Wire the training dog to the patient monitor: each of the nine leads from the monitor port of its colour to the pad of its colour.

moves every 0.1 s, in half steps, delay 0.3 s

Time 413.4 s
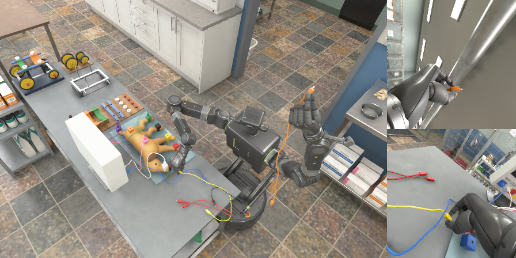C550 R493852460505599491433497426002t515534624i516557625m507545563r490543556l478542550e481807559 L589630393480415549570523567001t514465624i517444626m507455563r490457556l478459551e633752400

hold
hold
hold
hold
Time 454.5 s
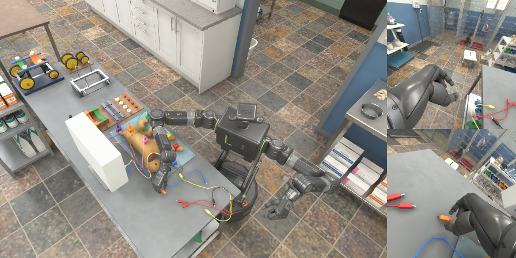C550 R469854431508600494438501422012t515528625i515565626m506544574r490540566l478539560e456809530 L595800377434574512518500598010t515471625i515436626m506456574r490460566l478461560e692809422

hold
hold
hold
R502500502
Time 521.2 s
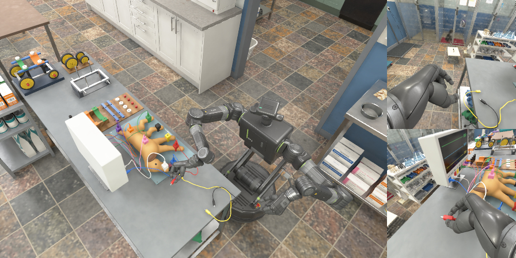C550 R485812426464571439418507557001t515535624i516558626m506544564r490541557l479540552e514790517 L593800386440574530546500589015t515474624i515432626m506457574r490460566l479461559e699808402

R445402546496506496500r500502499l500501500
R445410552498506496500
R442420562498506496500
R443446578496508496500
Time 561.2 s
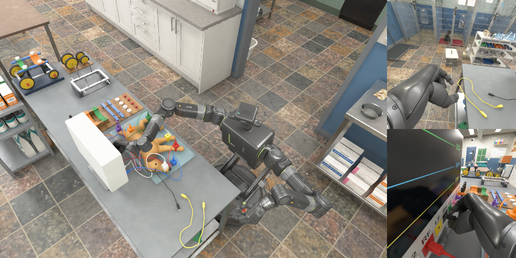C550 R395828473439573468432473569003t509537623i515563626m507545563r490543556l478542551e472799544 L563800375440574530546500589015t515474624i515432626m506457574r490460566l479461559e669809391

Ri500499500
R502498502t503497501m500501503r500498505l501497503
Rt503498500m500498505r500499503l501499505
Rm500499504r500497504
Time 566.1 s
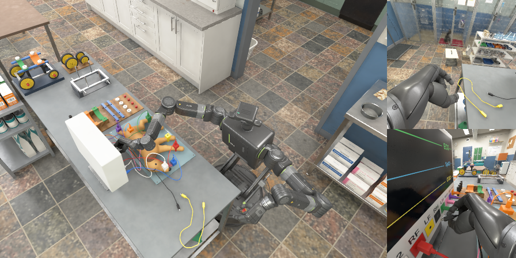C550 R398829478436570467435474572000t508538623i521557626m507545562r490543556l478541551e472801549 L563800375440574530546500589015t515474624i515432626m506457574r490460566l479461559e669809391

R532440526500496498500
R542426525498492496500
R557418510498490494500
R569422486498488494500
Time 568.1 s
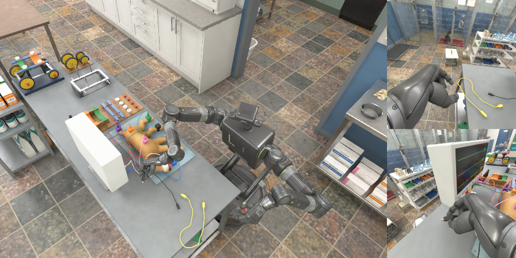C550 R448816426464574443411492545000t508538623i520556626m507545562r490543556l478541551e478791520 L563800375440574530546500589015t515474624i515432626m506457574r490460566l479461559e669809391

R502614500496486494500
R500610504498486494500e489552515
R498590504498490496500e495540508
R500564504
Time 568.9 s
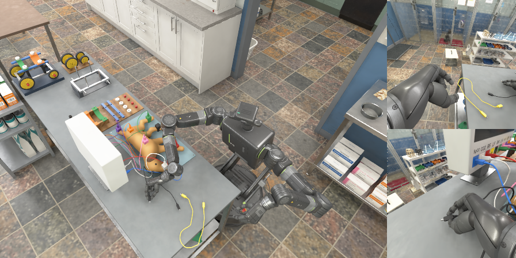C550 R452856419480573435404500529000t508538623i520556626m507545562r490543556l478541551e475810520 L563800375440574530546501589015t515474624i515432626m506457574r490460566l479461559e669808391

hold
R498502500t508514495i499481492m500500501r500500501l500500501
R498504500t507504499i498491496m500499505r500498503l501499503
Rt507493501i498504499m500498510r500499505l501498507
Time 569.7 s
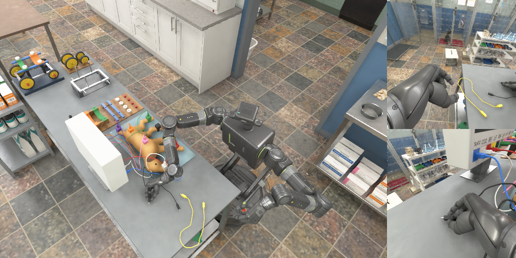C550 R452859419480573435404500529000t511536623i517558626m507544566r490541558l478541553e475812519 L563800375440574530546501589015t515474624i515432626m506457574r490460566l479461559e669808391

R509466515t499500500i499499500r500500502
R520466527t499502500i500499500r500500502l501500501
R528470532
R522480527r500499501
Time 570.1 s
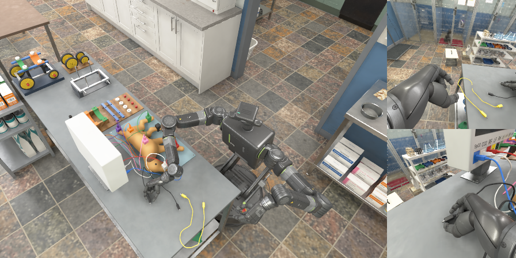C550 R452857419480573435404500529017t516524624i515568625m507544574r490541563l478540558e475810520 L563800375440574530546500589015t515474624i515432626m506457574r490460566l479461559e669808391

Rr500499501
hold
hold
hold
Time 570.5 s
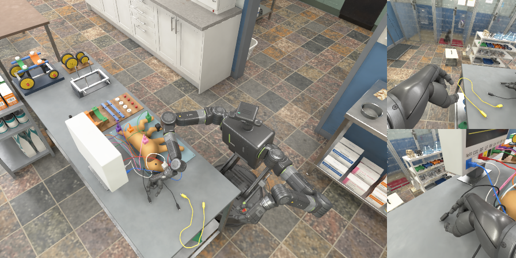C550 R457851424480573435404500529015t515526624i515568625m507544574r490541565l479540559e474808524 L563800375440574530546501589015t515474624i515432626m506457574r490460566l479461559e669808391

R520480501498492500500t500503500i500497500
R540464499498484500500t500504499i500496499
R552464497498474500500t501510498i501490498m500500498r500501498l500500499
R552482497498466500500t500502500i500498500m499500500r500501500l500500501
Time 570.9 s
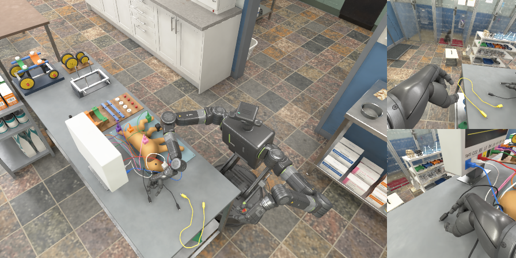C550 R457851424480573435404500529015t515526624i515568625m507544574r490540566l479540559e474808524 L563800375440574530546500589015t515474624i515432626m506457574r490460566l479461559e669808391

R550492497498462500500t501507498i501493498m500500499r500500499l500500499
R548494497498462498500t499496501i499504501m500500502r500500501l500500501
R548494497498462498500m500500501
R550496497496462500500r500500501
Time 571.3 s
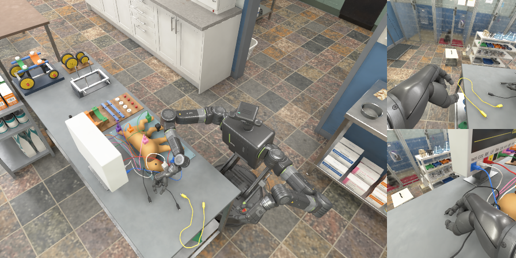C550 R466846423491573432401500514004t516533623i516560624m506544573r490541565l479540559e473805527 L563800375440574530546501589015t515474624i515432626m506457574r490460566l479461559e669808391

R550498495496462500500
R550500493496462500500e497500518
R550504493498462498500
R550510491498466500500
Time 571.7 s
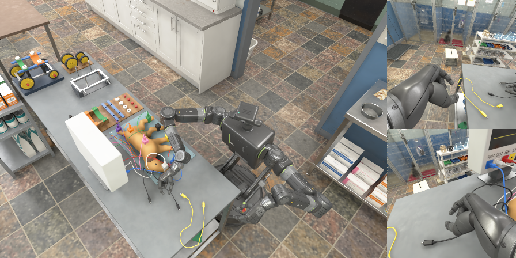C550 R477845422509572431401500487009t515530624i515564625m506544574r490540566l479540560e472806533 L563800375440574530546500589015t515474624i515432626m506457574r490460566l479461559e669808391

R541516489498478500500
R531522488
R517520491
R508514495
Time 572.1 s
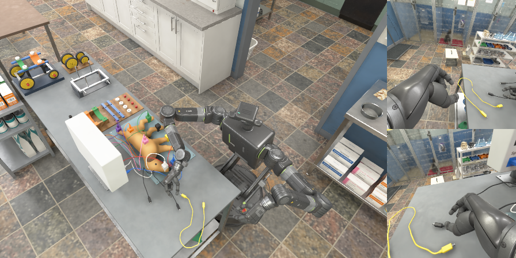C550 R487846420526570434407500463010t515529624i515564625m506544574r490540566l479540560e472806535 L563800375440574530546500589015t515474624i515432626m506457574r490460566l479461559e669808391

R502506500500500500500
hold
hold
hold
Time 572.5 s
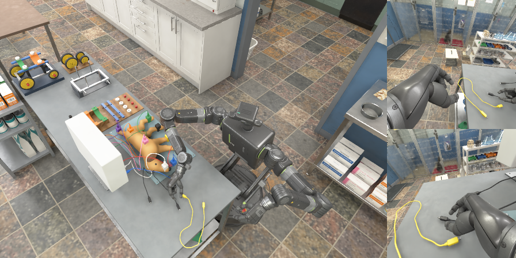C550 R492850417529570435409500459010t515529624i515564625m506544574r490540566l479540560e472809532 L563800375440574530546500589015t515474624i515432626m506457574r490460566l479461559e669808391

R500516476500498500500
R499532454502496500500
R499540460502496500500
R499530482
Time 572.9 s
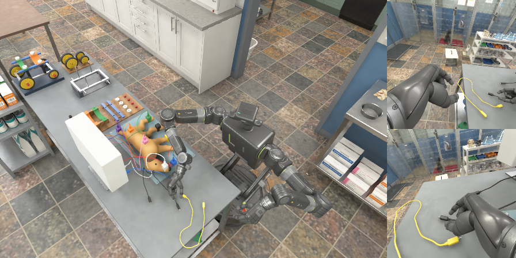C550 R492851417529570435409500459010t515529624i515564625m506544574r490540566l479540560e472809532 L563800375440574530546501589015t515474624i515432626m506457574r490460566l479461559e669808391

R500520500
R500510504
hold
R500502502
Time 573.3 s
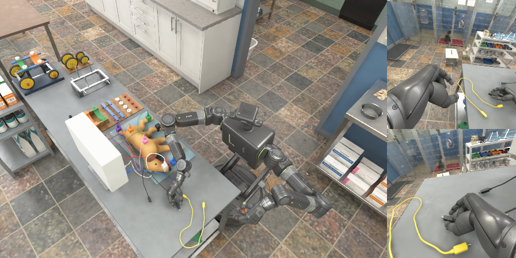C550 R492858410531571437410500457010t515529624i515564625m506544574r490540566l479540560e473813525 L563800375440574530546500589015t515474624i515432626m506457574r490460566l479461559e669808391

hold
hold
hold
hold
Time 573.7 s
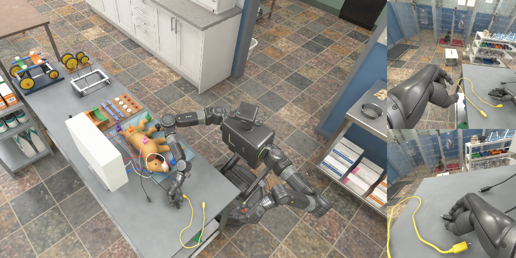C550 R492860410531571436410500457010t515529624i515564625m506544574r490540566l479540560e473815525 L563800375440574530546501589015t515474624i515432626m506457574r490460566l479461559e669808391

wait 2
R500498502t499504500i500497500
Rt499505500i500495500
hold
Rt500505500i501495500
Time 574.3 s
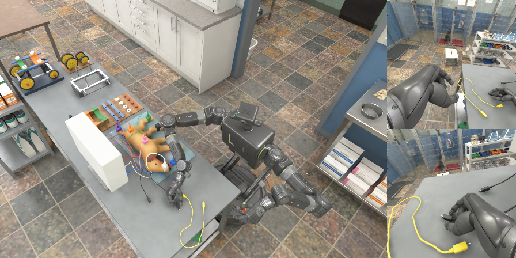C550 R492860410531571436410500457010t515529624i515564625m506544574r490540566l479540560e473815525 L563800375440574530546500589015t515474624i515432626m506457574r490460566l479461559e669808391

Rt499505500i500495500
R500496502t500505499i501495499
R500480502t501516494i503484494m500500498r500500498l500500498
R500458502t502525490i505476489m500500497r500500497e500468500
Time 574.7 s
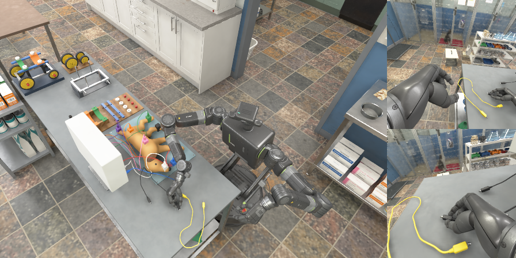C550 R492860410531571436410500457003t516534625i516559626m506544574r490540566l479540560e473815525 L563800375440574530546500589015t515474624i515432626m506457574r490460566l479461559e669808391

R500430502500506500500t501517494i503483494m500500497l501500497
R500412504500512502500t500513496i502487496m500500497r500500497
R502394502500518504500m500500497r500500497l501501498
R504388502502522504500m500500497r500500497l500500498
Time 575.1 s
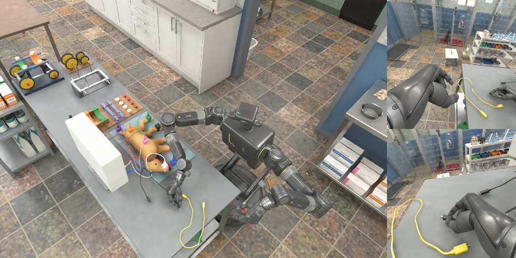C550 R492855410530571436410500457000t516535624i516557626m506544572r490540564l478540558e473812525 L563800375440574530546500589015t515474624i515432626m506457574r490460566l479461559e669808391

R504382502502524506500t502515495i503485494m500500497r500500497l500500498e520426475
R502382504502524506500t501514496i502486495m500500497l500500498e525420478
R499380508502524506500m500500497r500501497l500501498
R493382514502526506500m500500497l500501498
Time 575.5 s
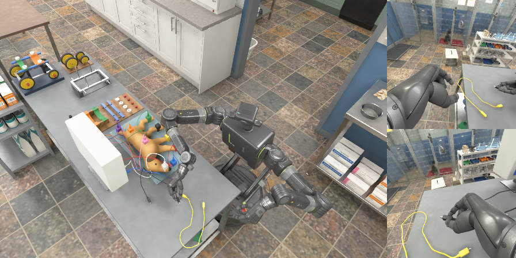C550 R492834410520572434405499469001t515535624i516558626m506544568r490540560l479540555e474801523 L563800375440574530546500589015t515474624i515432626m506457574r490460566l479461559e669809391

R478392527502526506500m500500497l500501498
R461406541502524506500m500501498r499501499
R442430560500524506500
R429454573500526506500
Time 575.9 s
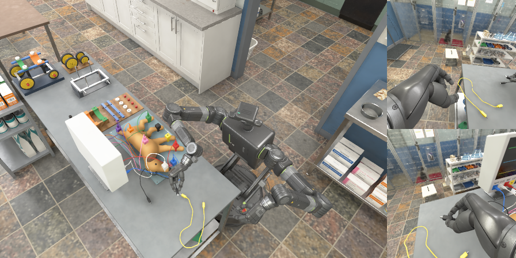C550 R490811412506574433401495486001t515535625i516558626m506544564r491541557l479541552e480786520 L563800375440574530546500589015t515474624i515432626m506457574r490460566l479461559e669808391

R423482579502526504500r500501499
R421498579502524504500
R421510581502524506500
R421514581502524506500
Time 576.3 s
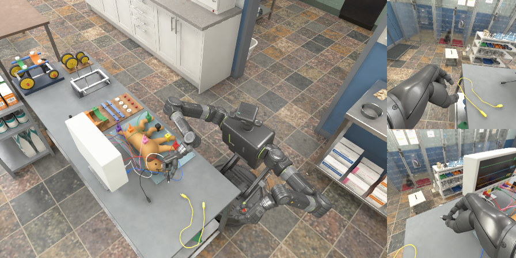C550 R480799422493574433400492501001t515535625i516558626m506545563r490542557l478541551e480779527 L563800375440574530546500589015t515474624i515432626m506457574r490460566l479461559e669808391

R421514581502526506500e492512555
R421516579502526506500e494512555
R421514579500526506500e495514550
R421514579500524506500
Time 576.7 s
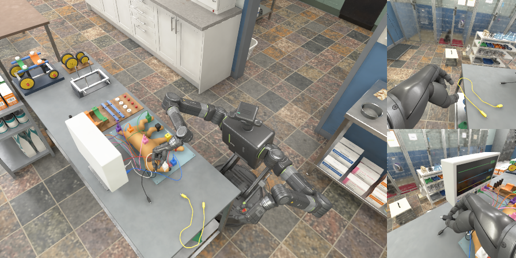C550 R461801439478575437403488520001t515535625i516558626m506545563r490542556l478541551e477781539 L563800375440574530546500589015t515474624i515432626m506457574r490460566l479461559e669808391

R421514579502524506500
R421516579502526506500
R421516579502526506500
R421516577502526506500
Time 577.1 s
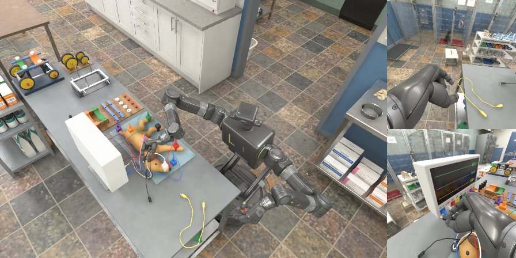C550 R445804455464574443408484536001t515535625i516558626m506545563r490542556l478541551e476785550 L563800375440574530546500589015t515474624i515432626m506457574r490460566l479461559e669808391

R421518575502524506500
R416524572502526506500e500518524
R416532562500524506500e499514512
R415544548500524506500
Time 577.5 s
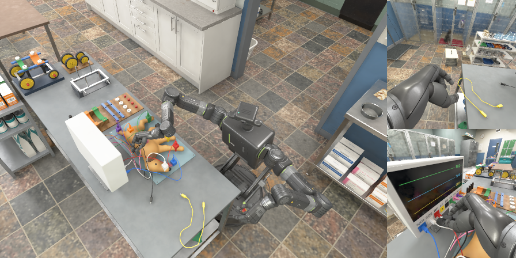C550 R428808471452573452417480551001t515535625i516558626m506545563r490542556l478541551e476789558 L563800375440574530546500589015t515474624i515432626m506457574r490460566l479461559e669808391

R417560525502526506500
R428568501502524506500t502515495i503485495r500501500
R449562483502516504500t502517494i503483493
R467546480t502520493i503480492
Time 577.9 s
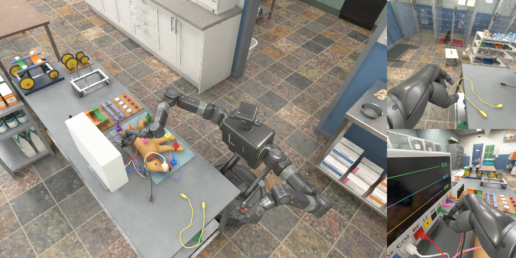C550 R410816482442572461427476564001t515535625i516558626m506545563r490542556l478541551e475793562 L563800376440574530546500589015t515474624i515432626m506457574r490460566l479461559e669808391

R483526485t502522491i504478490
R492514493t502515495i503485495m500500499r500500499l500501499
Rt501513496i502487496
hold
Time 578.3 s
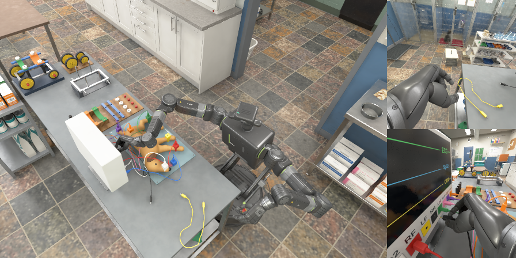C550 R400827480437571468434474571001t515535625i516557626m506545563r490543556l478541551e473797552 L563800375440574530546500589015t515474624i515432626m506457574r490460566l479461559e669809391

Ri502486495
R502498502
hold
R500498500496504504500
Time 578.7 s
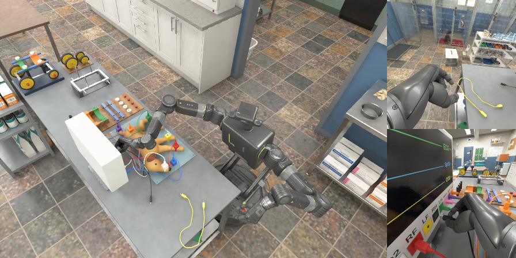C550 R399829479437571468434474571001t515535625i516558626m507545562r490543555l478542550e472798551 L563800375440574530546501589015t515474624i515432626m506457574r490460566l479461559e669808391

R498496494491508509500
R493498488491508511500
R491498491494506506500
R492498493
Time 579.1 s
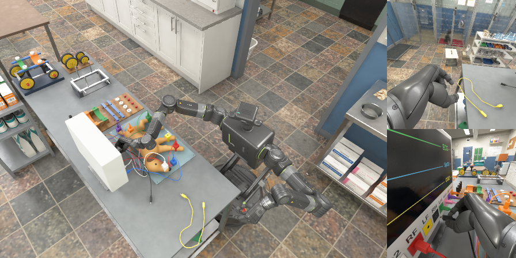C550 R399829479436569468436474572002t515535625i516557626m507545562r490543555l478542550e472798550 L563800376440574530546501589015t515474624i515432626m506457574r490460566l479461559e669808391

R494496494
R494498494
R493498492
R493498492t502515495i503485494
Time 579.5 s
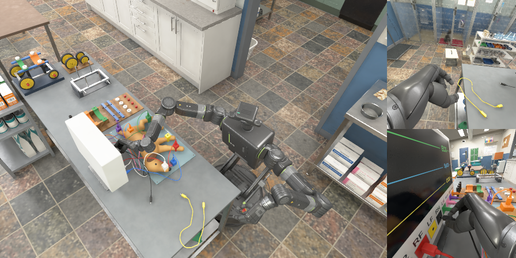C550 R397828476432566468439474575002t515535625i516557626m507545562r490543555l478542550e472799547 L563800375440574530546500589015t515474624i515432626m506457574r490460566l479461559e669808391

R496500494t503518494i503483493
Rt504520493i504480492
Rt504522492i504478491
Rt505524491i503475489
